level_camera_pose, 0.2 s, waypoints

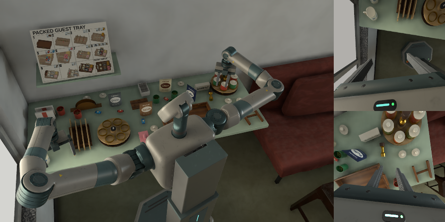R 416 1360 1441, -1 100 1, 98 1 -22, 48. L -481 1267 785, 0 100 0, 84 0 54, 128. Base. Camera 1558, 3 75 66, 100 -4 0
R604840610499600501598501478048 L380817446500600500584500554128 B500500500

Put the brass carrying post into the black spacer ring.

R605851611
